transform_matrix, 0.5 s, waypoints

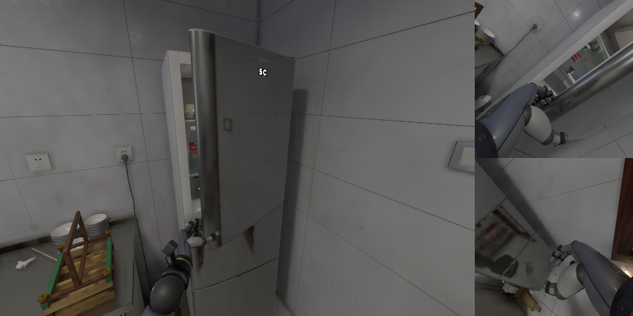R 425 -154 137, 37 77 -52, 82 -54 -21, 40, tips 15 20 124, 24 75 125, 6 74 125, -10 40 66, -22 39 59. L 623 238 348, 86 -50 0, -50 -86 0, 74, tips 15 -2 124, 21 -92 126, 4 -89 125, -13 -92 121, -27 -91 109. Base. Head 13 17. Camera 139 21 755, 93 22 -29, 23 -97 0
right matrix: 0.441 0.816 0.374 0.425 0.347 -0.539 0.767 -0.154 0.828 -0.208 -0.521 0.137; gripper: 0.040; thumb: 0.015 0.020 0.124; index: 0.024 0.075 0.125; middle: 0.006 0.074 0.125; ring: -0.010 0.040 0.066; little: -0.022 0.039 0.059
left matrix: 0.004 -0.503 0.864 0.623 0.000 -0.864 -0.503 0.238 1.000 0.002 -0.003 0.348; gripper: 0.074; thumb: 0.015 -0.002 0.124; index: 0.021 -0.092 0.126; middle: 0.004 -0.089 0.125; ring: -0.013 -0.092 0.121; little: -0.027 -0.091 0.109
base: 0.000 0.000 0.000
head: 0.232 0.299

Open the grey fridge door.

right matrix: 0.442 0.816 0.374 0.426 0.347 -0.540 0.767 -0.154 0.827 -0.209 -0.521 0.137; thumb: 0.015 0.019 0.124; middle: 0.006 0.075 0.125; little: -0.021 0.039 0.059
left matrix: 0.003 -0.510 0.860 0.623 0.000 -0.860 -0.510 0.237 1.000 0.001 -0.002 0.347; middle: 0.004 -0.092 0.125; little: -0.028 -0.094 0.108
head: 0.234 0.300
